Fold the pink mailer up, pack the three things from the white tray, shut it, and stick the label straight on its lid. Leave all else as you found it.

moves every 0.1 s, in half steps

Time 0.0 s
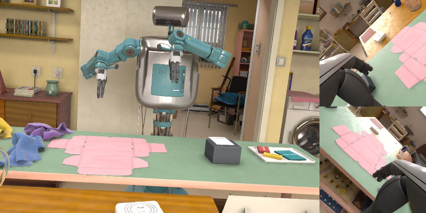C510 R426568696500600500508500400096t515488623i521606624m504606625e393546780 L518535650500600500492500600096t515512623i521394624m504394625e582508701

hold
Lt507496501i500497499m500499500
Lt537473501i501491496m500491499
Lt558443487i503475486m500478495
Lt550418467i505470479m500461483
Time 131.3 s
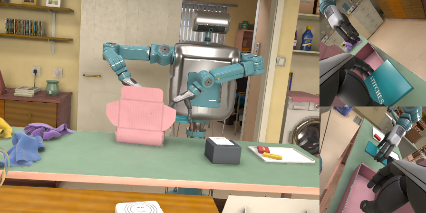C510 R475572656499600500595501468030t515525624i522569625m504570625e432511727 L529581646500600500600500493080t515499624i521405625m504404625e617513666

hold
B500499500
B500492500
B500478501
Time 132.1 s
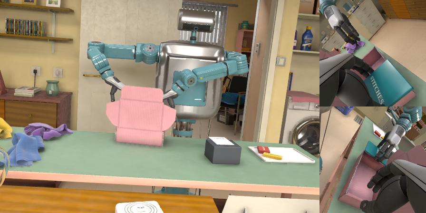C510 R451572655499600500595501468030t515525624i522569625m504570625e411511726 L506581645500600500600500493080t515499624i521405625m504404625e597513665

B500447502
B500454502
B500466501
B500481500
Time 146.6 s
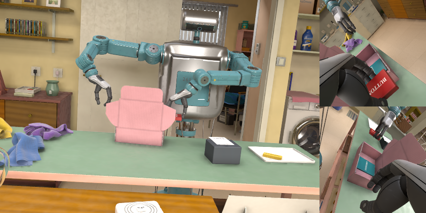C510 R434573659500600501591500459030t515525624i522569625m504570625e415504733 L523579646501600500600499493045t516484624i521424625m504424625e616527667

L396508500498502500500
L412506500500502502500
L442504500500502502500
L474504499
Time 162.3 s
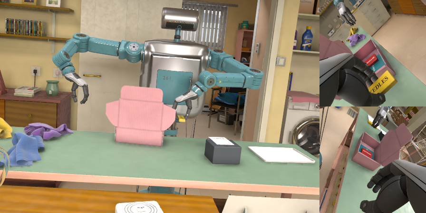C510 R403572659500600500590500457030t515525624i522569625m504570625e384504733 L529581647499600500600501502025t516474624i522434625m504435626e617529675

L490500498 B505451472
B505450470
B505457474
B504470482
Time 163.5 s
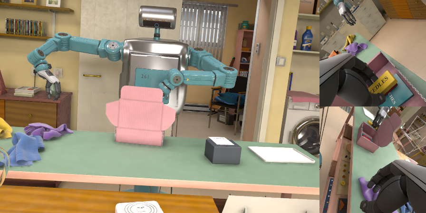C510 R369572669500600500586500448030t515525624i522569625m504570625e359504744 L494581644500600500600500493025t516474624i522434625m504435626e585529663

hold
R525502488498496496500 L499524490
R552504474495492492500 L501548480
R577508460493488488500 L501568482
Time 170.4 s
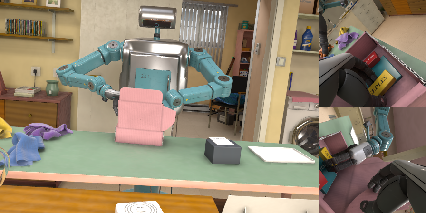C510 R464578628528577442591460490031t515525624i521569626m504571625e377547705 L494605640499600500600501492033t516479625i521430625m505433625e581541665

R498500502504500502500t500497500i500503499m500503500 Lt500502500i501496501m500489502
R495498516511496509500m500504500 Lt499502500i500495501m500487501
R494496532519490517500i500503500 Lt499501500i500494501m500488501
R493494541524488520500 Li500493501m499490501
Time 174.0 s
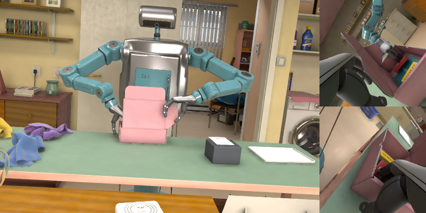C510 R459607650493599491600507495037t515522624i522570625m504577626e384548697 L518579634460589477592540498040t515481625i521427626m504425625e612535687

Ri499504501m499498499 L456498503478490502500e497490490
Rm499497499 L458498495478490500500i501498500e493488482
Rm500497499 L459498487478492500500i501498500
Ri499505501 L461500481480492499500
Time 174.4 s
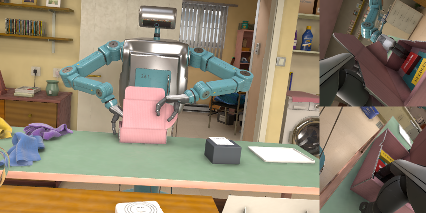C510 R459607650493599492600507495035t515522624i521570625m504574625e383548697 L510578632462584462591541498041t515481625i522425626m504425625e611534685

L464502477480492499500
Ri499506501 L470504472480492499500i500501500
L478506472482492499500i499501500
L484506473486492501500
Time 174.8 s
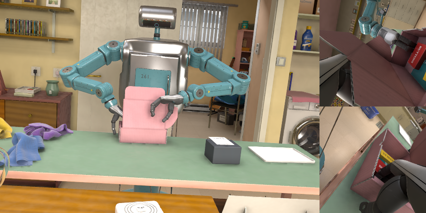C510 R459607650492599492600507495035t515522624i521571625m504573625e383548697 L504578627464578450591541498041t515481625i522425626m504425625e607538682

L490506477490494501500i499501500
Ri500506501 L495504484t499500499
Ri500507502
L500502496
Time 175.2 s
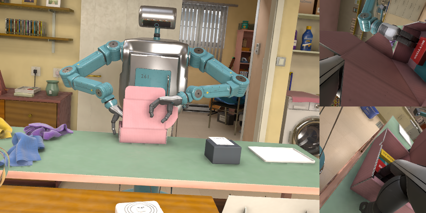C510 R458607650492599491600507495036t515522624i521571625m504573625e383548697 L503578625464577447591541498040t515481624i521426626m504425625e605541682

hold
Ri501507501
hold
Lt500500501
R496512502502502502500t500504500i500496500m500496500 L502502494502502500500t501500501
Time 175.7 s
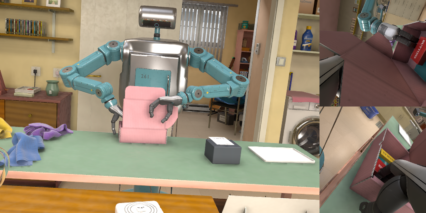C510 R458607649493599491600507495036t515522624i521572625m504573625e383548697 L503579625464577447591541498040t515481624i521426626m504425625e605541682

R496504502504502496500i500495500 L507502481508504499500
R498498500505500492500t500504500i500495500m500496500 L514500469514504499500
R498492500505500492500t500503500i501494499m500496500 L523498460518504497500
Rt500503501i500494500m500496501 L531498458524506498500
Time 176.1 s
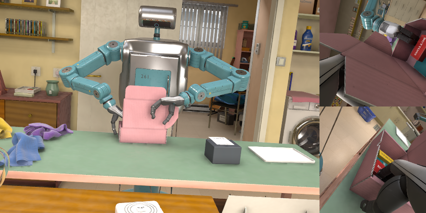C510 R458606650498600495600502494027t515526624i521567625m504568625e383548697 L506579619464582455592540499040t515481625i521426626m504425625e604532676

Rt500503500i500495500m500496500 L539498461530510502500
Rt500504500i500496500m500495500 L550498470532512502500
Rt500505500i500495500m500495500 L556496476532512502500
Ri500495500m500495500 L559498480532512502500
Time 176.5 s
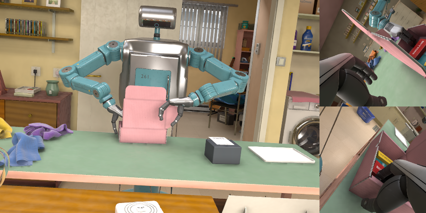C510 R458606650498600495600502494017t516530624i521561625m504563625e383548698 L516579613461589477591540501040t515481625i521426626m504425625e602535676

Rt499504500i500495500m500495500 L559500482530510502500
Rt499505500i500494500m500495500 L553502482528510500500
Rt500505500i500495500m500495500 L541500487522508498500
Rt500500499i500494500m500500499 L520500495512504499500
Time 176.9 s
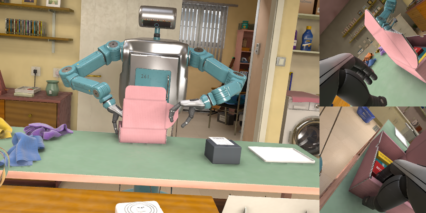C510 R458606650498600495600502494008t515533625i521555626m504558626e383548697 L526579611459591497591541502040t515481625i521426626m504425625e598535672

Rt501511496i499494497m500496498
R498500500500504498500t502524491i499487493m500492496 L500502500
R498500500500506496500t504534484i498480489m501488495
R500498500500508496500
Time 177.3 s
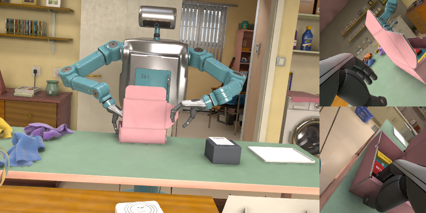C510 R458606650499600495600500492005t514536624i521553625m504557625e382548698 L527579611459591499591541503040t515481625i521426626m504425625e597535672

Rt505532485
R500500500500504500500m500488494
hold
R500500500
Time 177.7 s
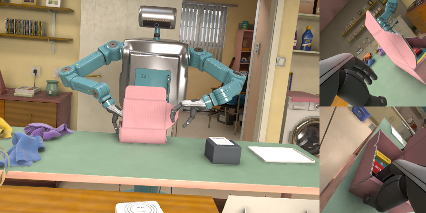C510 R458606650500600495599500489004t514536624i522553625m505558625e382548699 L527579611459591499591541503040t515481625i521426626m504425625e597535672

hold
hold
R500500500500506500500
R500498502500512500500
R500498506500516500500
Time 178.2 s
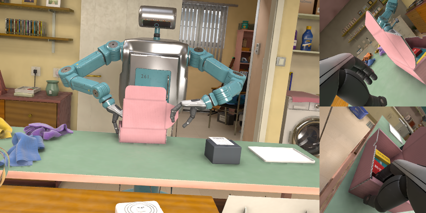C510 R458605650499600495599500484004t514536624i522553625m505558625e381548700 L527579611459591499591541503040t515481625i521426626m504425625e597535672

R498498504500516500500e490494507
R498498504500516500500
R498498504500516500500t507531485m500487493
R500498506500516500500
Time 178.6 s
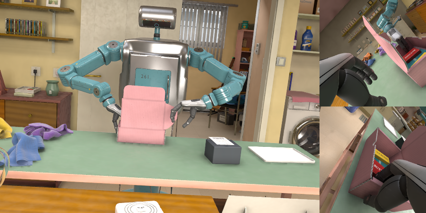C510 R458605651499600495596500473004t514536624i522552625m506558625e379547701 L527579611459591499591541503040t515481625i521426626m504425625e597535672

R500498504500516500500
hold
R498500500500504500500
hold
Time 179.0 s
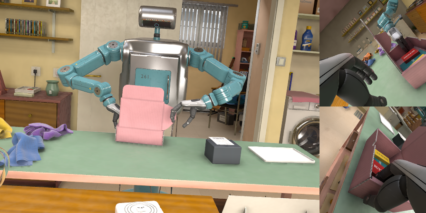C510 R458605652499600495594500467004t514536624i522553625m506558625e379548703 L527579611459591499591541503040t515481625i521426626m504425625e597535672

hold
hold
R500506500 L501498512500502500500e510492505
R500514500t508531485m499487494 L500496526
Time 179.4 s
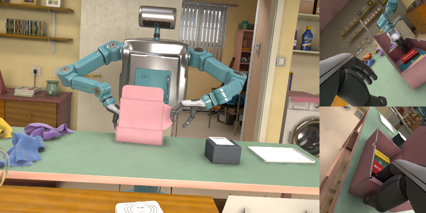C510 R458606652499600495595500467004t514536624i522553625m506558625e379548703 L527579612459591499591541502040t515481625i521426626m504425625e598534672

R500516502 L501498538500502500500
R500516502 L501502542
L501506544500502500500
L501506544500504500500
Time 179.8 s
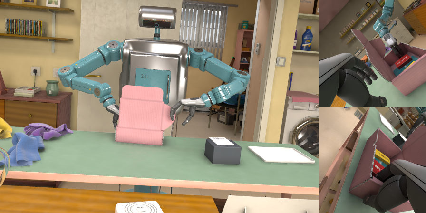C510 R458606652499600494595499468004t514536624i522552625m504557625e379548703 L527579621460591499591540501040t515481625i521426626m504425625e604534677

L503506546498502500500
L503508548494498500500
L500512550490496501500e537492539
L490514551488496501500
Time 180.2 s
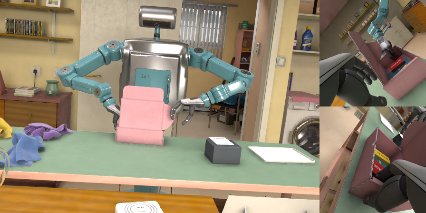C510 R458606652499600494595499468004t514536624i522552625m504558625e379548703 L528580631460591493591541500040t515481625i520426626m504425625e611533685

R498516500 L479514548486494499500
L473512542486494499500i501499500
Rt509532484 L480506526490496501500
hold
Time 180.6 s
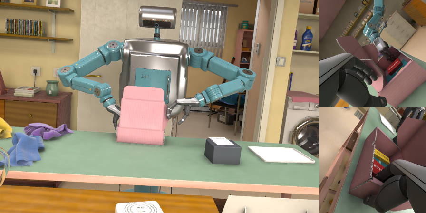C510 R458606652499600494595499468004t514536624i522552625m504558625e379548703 L524582638460590484591541501040t515481625i521427625m504425625e615533690

Li501498500
hold
Li502498500
Rt505517494i498491496m500493497 L488502507496498498500
R496518500t500500501i500499500m500499500 L474504524490492499500i501497500
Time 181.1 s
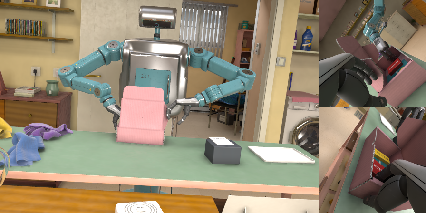C510 R458606651499600494595499468005t514535624i522552625m504558625e379548703 L523582638460590483591541501040t515481625i522427625m504425625e615533690

Rt500499500i500501500m500501500 L462500527484488499500
Rt500499500i501502500m500502500 L457494513480488499500
Rt501501499i500504500m500503500 L456490495478490500500i499500500
Rt501500499i501505501m500504500 L455488485478492500500i499501500
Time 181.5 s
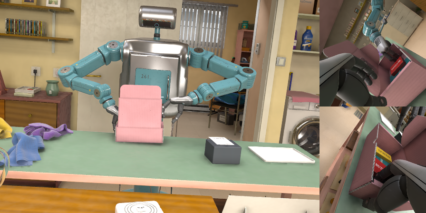C510 R458607651499600495594499467010t513530625i522552624m504559625e379549703 L515581641462587468591541503040t515481625i522424625m504428625e615530689

Rt502495499i501516501m500509500 L456486477478492500500i499502500m501497501
Rt503490499i501521501m500513500 L462490469480492499500m501496501
Rt503490500i501525502m500515501 L467496462482490499500
Rt501496500i499523502m500513501 L473498460482490497500m500496501
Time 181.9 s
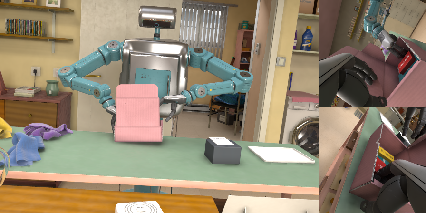C510 R458607651499600495594499467031t515522624i522566623m504570624e379549703 L508579635465582454591541503040t515481625i521426625m505427625e611537686

Rt500501501i498517501m500506501 L479502465482492499500
Ri497511501m500497501 L488504471486494499500
Ri498506501m500494500 L493504480492496501500m500498500
Ri499501501m500494500
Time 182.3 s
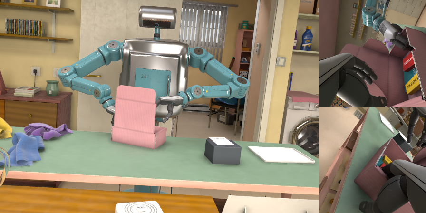C510 R458607651499600494594499467039t516523625i520581625m504573625e379549703 L505579629467577445591541503041t515481625i521426625m504425626e607544686

Ri499498501m500496500
Ri500496501m500499500
Ri500494501
R498506502t499503500i501500500m500497500 Lm500499500
R500500500t499505500i502495500m500495500
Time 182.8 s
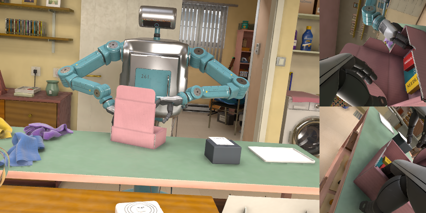C510 R458607651500600494594498467036t515524625i519579626m504570625e379549703 L505579629467577445591541503041t515481625i521426625m504425625e606544686

R502494500t500505500i502494500
R506490498t500505500i501495500m500495500
R508492497t500505500i500493500m500495500 Lm499499501
R506496498t500504500i500493500m500495500
